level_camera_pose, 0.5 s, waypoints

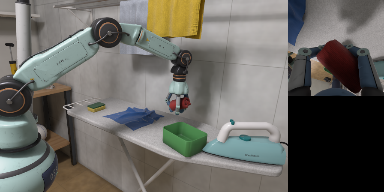R 161 346 906, -1 100 0, 78 1 -63, 30, tips 0 -28 145, 19 10 144, -17 11 144. Camera 1329, 0 29 96, 100 -1 0
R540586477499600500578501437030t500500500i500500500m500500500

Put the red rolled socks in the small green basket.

R543585453499600501563501423015t500506498i497496498m505494497
